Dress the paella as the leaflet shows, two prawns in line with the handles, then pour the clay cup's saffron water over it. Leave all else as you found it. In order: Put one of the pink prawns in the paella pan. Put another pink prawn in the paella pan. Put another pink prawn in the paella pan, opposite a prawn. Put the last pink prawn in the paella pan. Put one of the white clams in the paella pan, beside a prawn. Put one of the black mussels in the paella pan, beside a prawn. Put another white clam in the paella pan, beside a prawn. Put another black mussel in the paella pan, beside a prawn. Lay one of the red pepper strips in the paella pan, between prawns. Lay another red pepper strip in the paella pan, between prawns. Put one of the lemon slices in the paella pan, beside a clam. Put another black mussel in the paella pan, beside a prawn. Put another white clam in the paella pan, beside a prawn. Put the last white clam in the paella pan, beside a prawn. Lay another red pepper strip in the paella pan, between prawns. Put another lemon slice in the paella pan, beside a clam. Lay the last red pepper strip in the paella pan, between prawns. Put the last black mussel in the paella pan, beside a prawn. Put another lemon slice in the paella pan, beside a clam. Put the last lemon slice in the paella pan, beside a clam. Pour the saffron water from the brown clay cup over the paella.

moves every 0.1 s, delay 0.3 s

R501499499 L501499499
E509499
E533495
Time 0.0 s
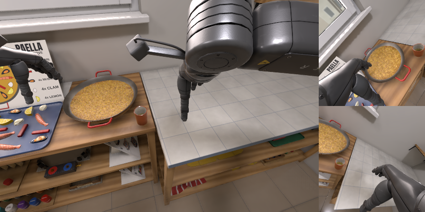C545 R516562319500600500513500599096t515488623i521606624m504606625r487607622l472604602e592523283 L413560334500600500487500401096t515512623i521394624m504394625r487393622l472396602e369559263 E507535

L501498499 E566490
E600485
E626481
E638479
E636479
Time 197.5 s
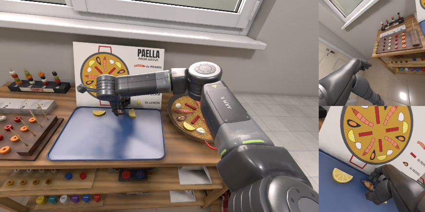C541 R463614370500600500508500600033t515523624i524571626m506571625r490540567l478539560e540551341 L364561239500600500562500421096t515512623i521394624m504394625r487393622l472396602e383560159 E461534

hold
Rt500504500i500494499m500496500
Ri500494499
Rt500504500i500495500m500496500
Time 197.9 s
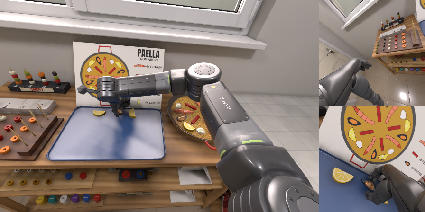C541 R463616370500600500507500600033t515523624i524571626m506571625r490540567l478539560e540551341 L364561239500600500562500421096t515512623i521394624m504394625r487393622l472396602e383560159 E461534

Rt500503500i500497500m500496500
Rt500503500i500496500m500496500
Rt500499500i500495500m500498500
Rt500502500i499500500r500500499
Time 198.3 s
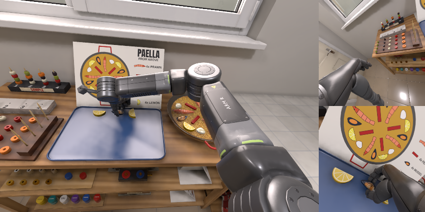C541 R463616370500600500507500600024t515527624i524565625m506566625r490540567l478539560e540551341 L364561239500600500562500421096t515512623i521394624m504394625r487393622l472396602e383560159 E461534

Rt501508498i499499499m500498499r500500498l501500498
Rt501514496i499497498m500496498r500500497
Ri500495499m500495498r500500497l501500497
Ri500494499m500494498r500500497
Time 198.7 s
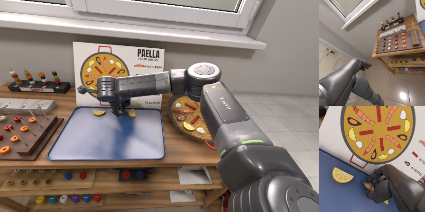C541 R463616370500600500507500600022t515527624i523564625m506565625r490540566l479539559e540551341 L364561239500600500562500421096t515512623i521394624m504394625r487393622l472396602e383560159 E461534

Rm499493498r500500497l500500497
Ri499494498r500500497
Rr500500497l500500498
Rr500500497l500501498
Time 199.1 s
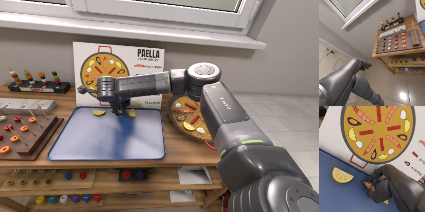C541 R463616370500600500507500600020t515529624i524564625m507565625r490540562l479539556e540551341 L364561239500600500562500421096t515512623i521394624m504394625r487393622l472396602e383560159 E461534

hold
Rr500501498l500501498
hold
hold
R502491500r499501499l500501499
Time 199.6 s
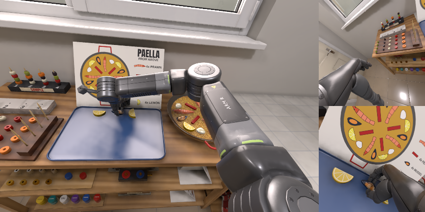C541 R463616370500600500507500600020t515529624i524563625m506564625r490540558l479541553e540551341 L364561239500600500562500421096t515512623i521394624m504394625r487393622l472396602e383560159 E461534

R502481500e503489499
R506467501500497500500e510482499
R512461501500493500500r500502499e518480499
R524464504500486499500
R535472507500478498500
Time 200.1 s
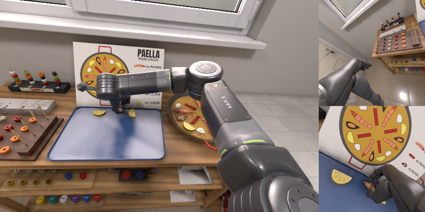C541 R464610370500600500506500600020t515529624i524563625m506564625r490541557l478542551e541548341 L364561239500600500562500421096t515512623i521394624m504394625r487393622l472396602e383560158 E461534

R548484511500470496500
R557493513501464496500
R563499514502460495500
R564500515503459496500e573510474
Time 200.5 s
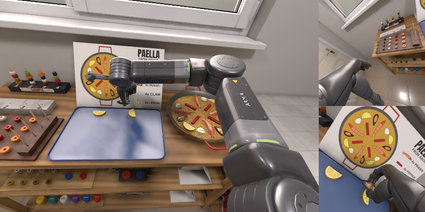C541 R476598373503600501480500598020t515529624i524563625m506564625r490543556l478542551e559544339 L364561239500600500562500421096t515512623i521394624m504394625r487393622l472396602e383560159 E461534

R562500515503460496500
R559500515503462497500
R556500515504463497500
R554499516504464497500
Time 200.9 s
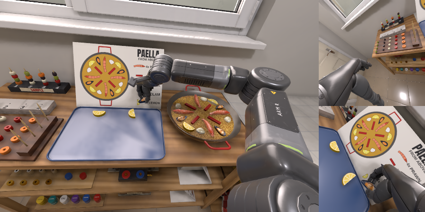C541 R499599379507600507434500575020t515529624i524563625m506564625r490543556l478542551e586548330 L364561239500600500562500421096t515512623i521394624m504394625r487393622l472396602e383560159 E461534

R553499516504465498500
R552499517504466499500
R552500518505465499500
R554501522505463499500
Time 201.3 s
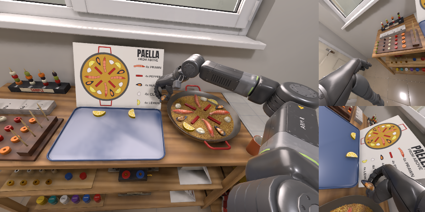C541 R520599385505599514407500536020t515529624i524563625m506564625r490543556l478542551e600553321 L364561240500600500562500421096t515512623i521394624m504394625r487393622l472396602e383561159 E461534

R555503525505461500500
R550507526504464501500
R541510524504469501500
R527509518503478500500t500511498e471497520
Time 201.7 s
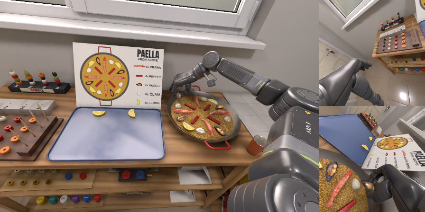C541 R541600393497598521401499490020t515529624i524563625m506564625r490543556l478542551e600554321 L364561240500600500562500421096t515512623i521394624m504394625r487393622l472396602e383561159 E461534

R516504512502485500500
R507500506
hold
hold
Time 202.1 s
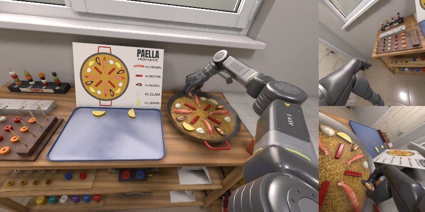C541 R553603401488597523409498459020t515529624i524563625m506564625r490543556l478542551e590553328 L364561240500600500562500421096t515512623i521394624m504394625r487393622l472396602e383561158 E461534

hold
hold
R500498499
R499498498
R499497498
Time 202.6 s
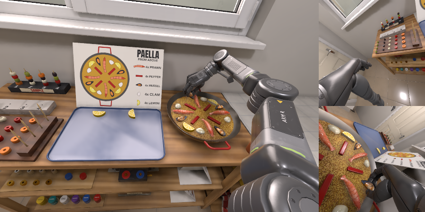C541 R553603402488597523410499457020t515529624i524563625m506564625r490543556l478542551e588554329 L363561240500600500562500421096t515512623i521394624m504394625r487393622l472396602e383561159 E461534

hold
hold
hold
R500505498501499499500
R499510498
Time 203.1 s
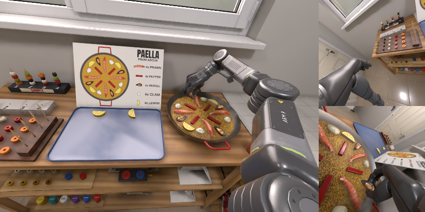C541 R553603401488597523410499457020t515529624i524563625m506564625r490543556l478542551e589553329 L363561240500600500562500421096t515512623i521394624m504394625r487393622l472396602e383561159 E461534

R500515498
R500514499
R500510499
R500506499t500509498i499496499m500496498
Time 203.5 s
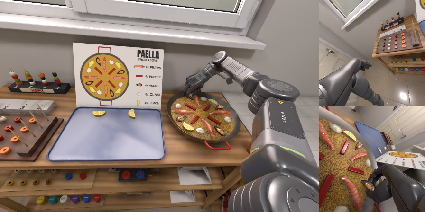C541 R553606401489597524410500456020t515529624i524563625m506564625r490543556l478542551e589554329 L363561240500600500562500421096t515512623i521394624m504394625r487393622l472396602e383561159 E461534

R499503499t500503500i500499500m500498500
Rt500499500i500501500m500501500
R500500499t500499500i500501500m500501500
Rt500498500i500502500m500502500
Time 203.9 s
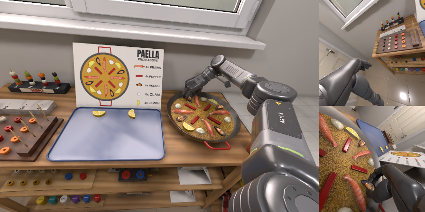C541 R553610401489597524410500456021t514528624i523563625m506564625r490543556l478542551e589556329 L363561240500600500562500421096t515512623i521394624m504394625r487393622l472396602e383561159 E461534

Rt500498500i500503500m500502500
Rt500497500i500504500m500504500
Rr500499502l500499501
Ri500503500r500497503l500500503
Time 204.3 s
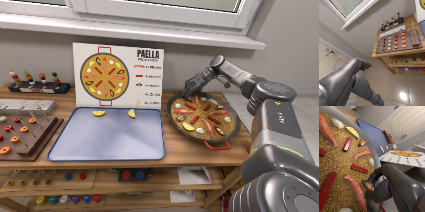C541 R553610401489597524410500456026t514526625i524565625m506567626r490543556l478542551e589556329 L363561240500600500562500421096t515512623i521394624m504394625r487393622l472396602e383561159 E461534

Rt501499500r500498506l501498505
R500495499r500499504l500499503
R500488499l501498503
R499478497r500500502l501499503
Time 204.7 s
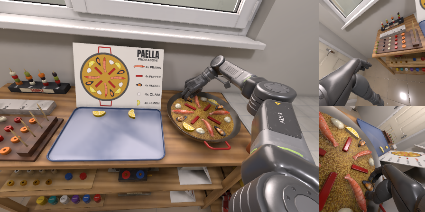C541 R553610401489597524410500456031t514524625i524569625m506570625r490540560l478541554e589556329 L363561240500600500562500421096t515512623i521394624m504394625r487393622l472396602e383561159 E461534

R498470493
R492471485499501500500t500496500i500505501m500505500r500500502
R483480474497502499500r500500502l500500502
R469491464496503498500i500504500r500500502
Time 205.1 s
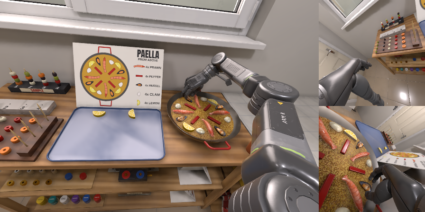C541 R552604400489597524410500456032t515523625i524570625m506570625r490540563l479539558e590554328 L363561240500600500562500421096t515512623i521394624m504394625r487393622l472396602e383561158 E461534

R455496458495503497500r500500502l500500501
R442497458494504498500e506497497
R432498462493504498500e492494506
R427499469493504498500e480491515
